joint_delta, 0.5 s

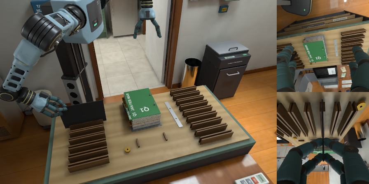R joints -45 115 -87 111 -106 -85 78, 76 -484 162, 64 29 -71, -41 91 0, 0, tips 19 -5 130, 19 7 131, -19 7 130, -19 -5 130. L joints 117 13 -100 95 -64 71 91, 418 -72 372, 5 -22 -97, 97 23 0, 112, tips 19 66 131, 19 -66 131, -19 -66 131, -19 66 131. Torso joints 844. Base. Camera 533 -1002 768, -14 75 -65, 99 17 -2

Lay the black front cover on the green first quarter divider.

R507620475617473403606500t500529479i500458462m500460464r500540463 L500499500500500500501500 B500500500
